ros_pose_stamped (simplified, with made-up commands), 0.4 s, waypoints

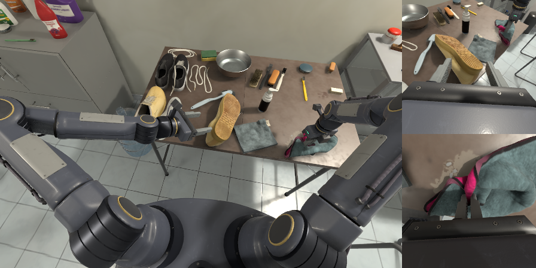R 482 -437 755, 1 -1 -100, 26 -97 1, 6. L 445 31 914, 51 -72 -47, -82 -58 0, 70. Camera 41 5 1493, 52 4 -85, 8 -100 0
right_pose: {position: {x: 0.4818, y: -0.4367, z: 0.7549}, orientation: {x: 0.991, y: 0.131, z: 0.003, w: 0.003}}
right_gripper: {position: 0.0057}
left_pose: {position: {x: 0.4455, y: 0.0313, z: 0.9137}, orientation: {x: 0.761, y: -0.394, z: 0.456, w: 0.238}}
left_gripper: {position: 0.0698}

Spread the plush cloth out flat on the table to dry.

right_pose: {position: {x: 0.5096, y: -0.3876, z: 0.7532}, orientation: {x: 0.991, y: 0.131, z: 0.000, w: 0.001}}
right_gripper: {position: 0.0052}
left_pose: {position: {x: 0.4457, y: 0.0316, z: 0.9136}, orientation: {x: 0.761, y: -0.394, z: 0.456, w: 0.238}}
